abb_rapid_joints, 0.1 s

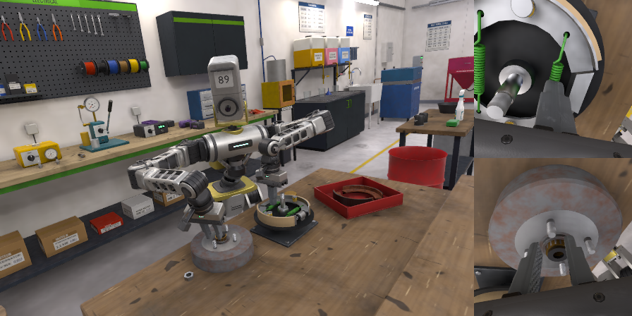R joints 91 51 -86 77 -71 101 -106, 468 -288 97, -23 24 -94, -71 -70 0, 28. L joints 107 12 -100 98 105 -81 13, 385 -17 96, 1 0 -100, -94 -33 -1, 0. Torso joints 306. Base. Camera 1226 -519 567, -88 39 -28, 43 90 -10
T_ROB_R: MoveAbsJ [91.2,51.5,-85.8,76.7,-71.4,101.4,-106.5], vmax, fine, tool0;
T_ROB_R: g_MoveTo 28.0;
T_ROB_L: MoveAbsJ [107.0,12.0,-100.4,98.5,105.0,-80.9,13.2], vmax, fine, tool0;
T_ROB_L: g_MoveTo 0.0;
Set_torso [306.4];
Set_base [0.0,0.0,0.0];

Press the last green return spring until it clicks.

T_ROB_R: MoveAbsJ [91.3,51.1,-85.8,75.8,-71.4,101.6,-106.8], vmax, fine, tool0;
T_ROB_L: MoveAbsJ [105.1,11.7,-101.9,98.3,103.5,-79.3,13.1], vmax, fine, tool0;
T_ROB_L: g_MoveTo 0.1;
Set_torso [304.9];
Set_base [0.1,0.0,0.0];
